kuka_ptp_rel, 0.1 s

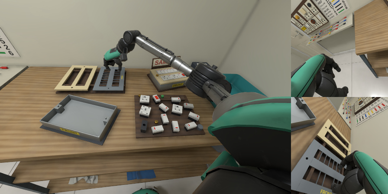R joints 77 44 -57 73 77 -61 -34, 678 -252 101, 23 -15 -96, 64 76 3, 25, tips 15 19 125, 15 74 126, 6 43 75, -10 41 66, -22 39 60. L joints 81 107 -61 106 98 -63 1, 423 516 195, 0 -1 -100, -100 0 0, 28, tips 15 -17 124, 15 -76 125, 6 -44 74, -10 -40 66, -21 -39 60. Torso joints 230. Base. Head -35 37. Camera 132 -50 435, 56 -46 -68, -57 -82 8

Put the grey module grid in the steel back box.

R: PTP_REL {A1 1.29, A2 -3.07, A3 0.02, A4 -5.33, A5 0.92, A6 -0.57, A7 -5.41}
L: PTP_REL {A1 0.03, A2 0.15, A3 -0.05, A4 0.00, A5 0.13, A6 0.04, A7 -0.16}
